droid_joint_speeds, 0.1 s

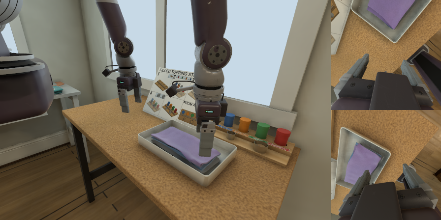R joints 24 54 -5 117 20 10 9, 418 -331 159, 8 3 -100, -78 -61 -8, 94. L joints -27 46 12 104 -12 15 -27, 427 15 167, 9 1 -100, -90 -43 -8, 94. Torso joints 846. Base. Camera 73 -522 393, 67 65 -37, 70 -71 2

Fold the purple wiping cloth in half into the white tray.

[0.10, -0.07, 0.02, 0.03, -0.26, 0.04, -0.50, 0.00, 0.28, -0.17, 0.07, 0.25, 0.24, -0.12, -0.07, 0.00, 0.000, 0.000, 0.000, 0.00]
